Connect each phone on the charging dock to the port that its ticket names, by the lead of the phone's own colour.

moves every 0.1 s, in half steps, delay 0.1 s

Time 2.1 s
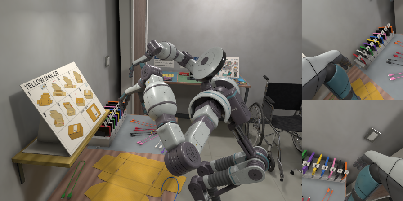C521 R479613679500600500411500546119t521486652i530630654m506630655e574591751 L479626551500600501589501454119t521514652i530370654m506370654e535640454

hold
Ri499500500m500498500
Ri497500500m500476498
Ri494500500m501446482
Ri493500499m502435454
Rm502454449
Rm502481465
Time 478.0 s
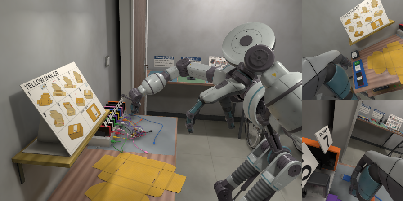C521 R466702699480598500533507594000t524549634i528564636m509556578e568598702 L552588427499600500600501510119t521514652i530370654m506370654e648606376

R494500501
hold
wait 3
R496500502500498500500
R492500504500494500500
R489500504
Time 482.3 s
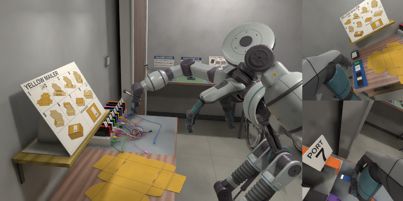C521 R465703700479591465521539590000t525550634i528564636m509556578e577599707 L552588427499600500600501510119t521514652i530370654m506370654e648606376

R502500504482500504500t504522485i505478483
Rt504522486i505479484
Rt503518489i504482487m500501499
R498500499t502515491i503485490m500501498
Rt502513492i503487491m500500499
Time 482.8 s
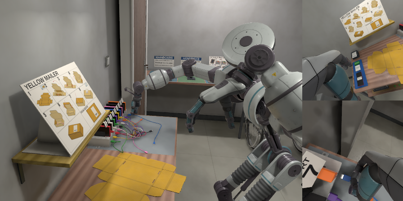C521 R465703700477585453519552583000t524550634i528564636m509556578e580600709 L552588427499600500600501510119t521514652i530370654m506370654e648606376

Rm500500501
hold
Rm500500501
R496502502500500497500
R492502501
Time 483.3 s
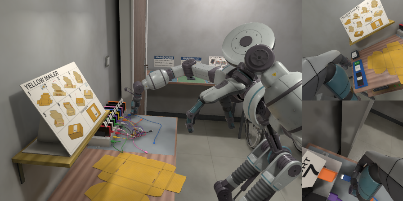C521 R465703700477585453519552583000t524550634i528564636m509556578e580600709 L552588427499600500600501510119t521514652i530370654m506370654e648606376

R489502501500500497500e482494491
R490500503
R489498501
R490500500
R490498500500502497500
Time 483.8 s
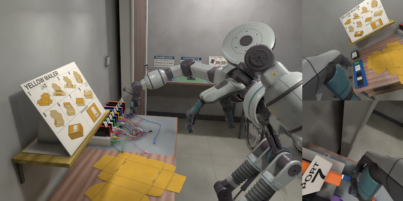C521 R462703701479585452520551583000t524550634i528564636m509556578e576599707 L552588427499600500600501510119t521514652i530370654m506370654e648606376

R490496500499504494500t502514492i503486491
R488496499499504494500t503517490i504484489m500500501
R488498499500504497500t503519488i504481486
R490498497t504521487i505479485
Rt504524485i505477483
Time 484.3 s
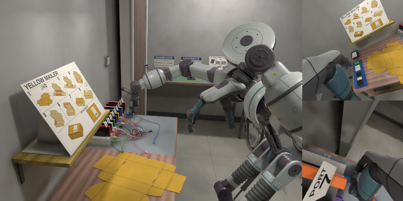C521 R461702701480586453525551582000t524550634i528565636m509556579e573600705 L553587427499600500600501510119t521514652i530370654m506370654e648606376

Rt505526483i506475481
hold
R493500499i506475480
R491500498
R490498497
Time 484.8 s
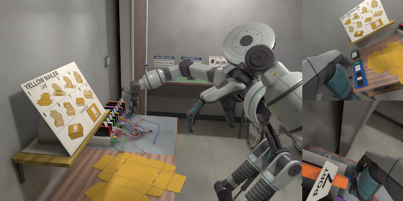C521 R461702701480586453525551582000t524550634i528565637m509556579e573600705 L553587427499600500600501510119t521514652i530370654m506370654e648606376

R487498497
R486498499
R484500500
R486500499
hold
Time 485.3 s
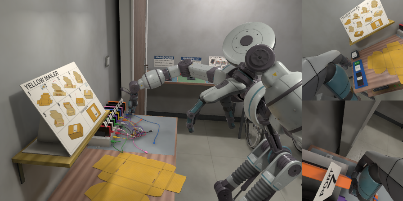C521 R459702701480586453525551582000t524551634i528565637m509556579e571600704 L553587427499600500600501510119t521514652i530370654m506370654e648606376

hold
hold
R490500500t504522485i505478483m500499501
R492500501t502510492i502491491m500499506
R494500501t501494499i500506497m500500507
R497500500t500489501i499512499m500499507
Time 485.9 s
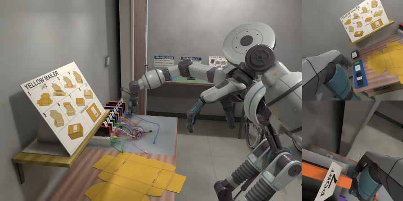C521 R459702700480586453525551582000t524551633i528566636m509555583e571600704 L553587427499600500600501510119t521514652i530370654m506370654e648606376

R500498503t500487501i498512500m500500504
R504498501t501490501m500500506
R506494502500496500500i500502501m500500506
R509490505503492500500t501500500
R515478504506484499500t500502500i500499500
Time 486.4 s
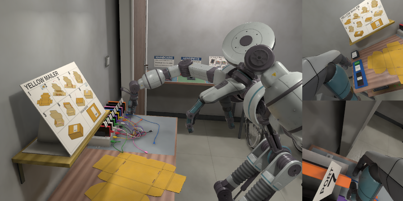C521 R460701701481586453523551583009t524537633i526578636m509555592e572600705 L552588427499600500600501510119t521514652i530370654m506370654e648606376

R521468499508476499500
R537462488510470500500
R555468475510466500500
R572472460510464500500
R582478450510464500500
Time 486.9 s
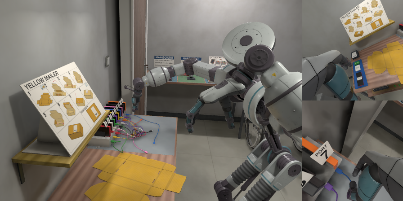C521 R470694698492590457502544590007t524539633i526578635m509555593e582597710 L552588427499600500600500510119t521514652i530370654m506370654e648606376

R586480445510464503500
R586482443509464502500
R579484438509464502500
R571488431509464502500
R558492419509464505500
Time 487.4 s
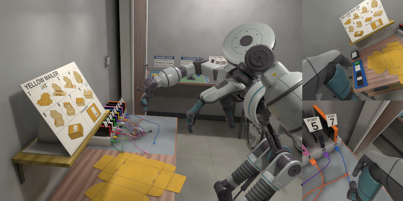C521 R492689683502594465472534590007t524539633i526578635m509555593e602598717 L553588427499600500600501510119t521514652i530370654m506370654e648606376

R547496410509464505500
R540500404506462505500
R536502402506462505500
R535500400508464506500
R535500400507464508500
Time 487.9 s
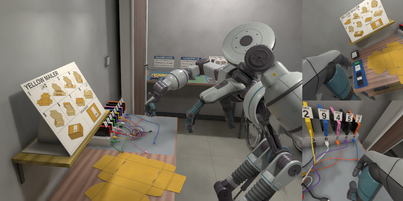C521 R504688660507597475442524578007t524539633i526578635m509555593e608599718 L552588427499600500600500510119t521514652i530370654m506370654e648606376

R536500402507464508500
R535502403507464508500e472496496
R527506407507464508500e462494490
R516512411504464508500e456494488
R507522419504464508500
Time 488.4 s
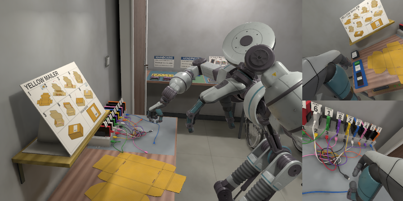C521 R512688638506598484420515559007t524539633i526578635m509555593e601599717 L553587427499600500600501510119t521514652i530370654m506370654e648606376

R497526426503464510500
R492532433503464510500
R489534433501464511500
R488532435501466511500
R490530441500470510500
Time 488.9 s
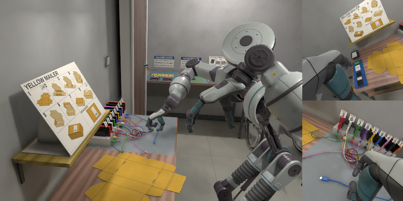C521 R511696617502599489404505527007t524539633i526578635m509555593e588600712 L552588427499600500600501510119t521514652i530370654m506370654e648606376

R493522457499478507500e467500487
R495514474499486504500e477498490
R496506489500492503500
R500504497
hold
